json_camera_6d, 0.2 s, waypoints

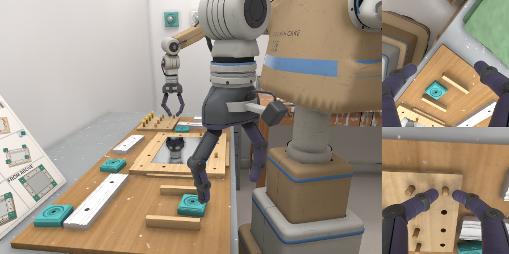R -81 -65 1268, 3 95 31, 99 1 -14, 18, tips 0 -18 146, 0 17 146. L 59 83 401, 3 95 31, -84 19 -51, 80, tips 0 48 146, 0 -48 146. Base. Camera 374, -3 -95 -30
{"right": {"position": [-0.081, -0.065, 1.268], "rotation": [0.136, -0.308, 0.942, 0.990, 0.013, -0.139], "gripper": 0.018, "thumb": [0.000, -0.018, 0.146], "index": [0.000, 0.017, 0.146]}, "left": {"position": [0.059, 0.083, 0.401], "rotation": [0.544, 0.243, -0.803, -0.839, 0.190, -0.510], "gripper": 0.080, "thumb": [0.000, 0.048, 0.146], "index": [0.000, -0.048, 0.146]}, "base": [0.000, 0.000, 0.000]}

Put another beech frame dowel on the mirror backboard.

{"right": {"position": [-0.081, -0.060, 1.270], "rotation": [0.136, -0.307, 0.942, 0.990, 0.015, -0.138], "gripper": 0.018, "thumb": [0.000, -0.017, 0.146], "index": [0.000, 0.017, 0.146]}, "left": {"position": [0.059, 0.083, 0.401], "rotation": [0.544, 0.244, -0.803, -0.839, 0.190, -0.510], "gripper": 0.080, "thumb": [0.000, 0.049, 0.146], "index": [0.000, -0.048, 0.146]}, "base": [0.000, 0.000, 0.000]}
